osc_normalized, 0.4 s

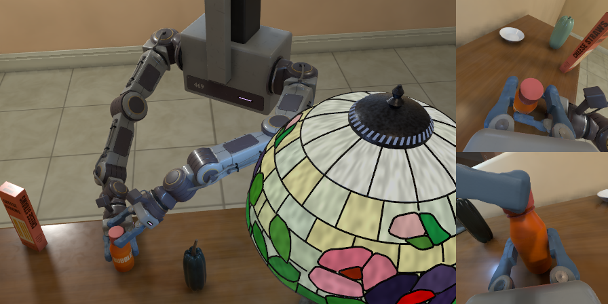R 651 26 47, 74 67 -7, 67 -74 0, 45. L 650 29 121, 71 -53 -46, -60 -80 0, 44. Base. Camera 1141 577 983, -66 -35 -67, -46 89 -1

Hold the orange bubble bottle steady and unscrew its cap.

[0.000, 0.000, 0.000, 0.000, 0.000, 0.000, -0.02, 0.000, 0.000, -0.001, -0.006, -0.003, -0.327, 0.27, 0.000, 0.000, 0.000]
